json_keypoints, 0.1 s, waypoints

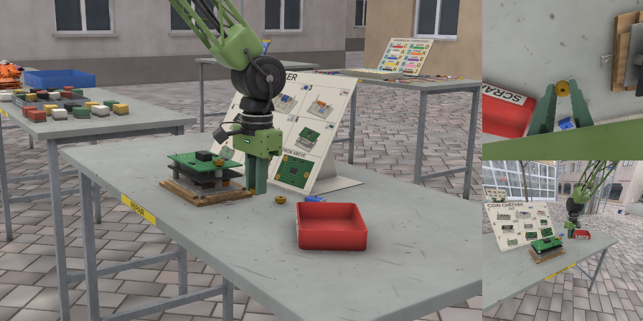R 883 -121 897, -1 0 -100, -6 100 0, 23. Base. Camera 264 -1069 1245, 51 83 -24, 85 -52 0
{"arm": {"points": [884.0, -121.0, 1017.2, 884.7, -142.0, 897.1, 882.1, -99.2, 897.3]}, "base": [0.0, 0.0, 0.000]}

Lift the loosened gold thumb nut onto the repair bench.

{"arm": {"points": [887.1, -131.6, 992.1, 884.5, -147.8, 872.2, 888.7, -115.3, 872.1]}, "base": [0.0, 0.3, 0.000]}
